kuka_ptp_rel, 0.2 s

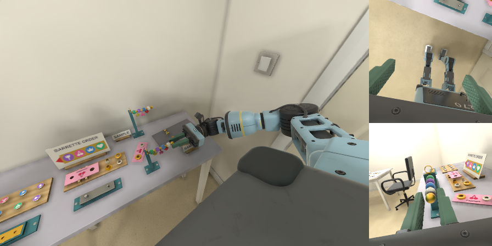R joints 86 66 -92 96 6 55 -124, 468 -214 953, 12 99 2, 99 -12 1, 22. L joints 157 39 -86 112 -47 104 -100, 332 155 1241, 0 0 -100, 0 -100 0, 110. Torso joints 431. Base. Head -37 40. Camera 168 -51 1350, 61 -45 -65, -60 -80 0

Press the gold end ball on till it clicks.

R: PTP_REL {A1 -0.04, A2 0.10, A3 0.01, A4 0.07, A5 0.00, A6 0.03, A7 -0.03}
R: GRIP(28.6)
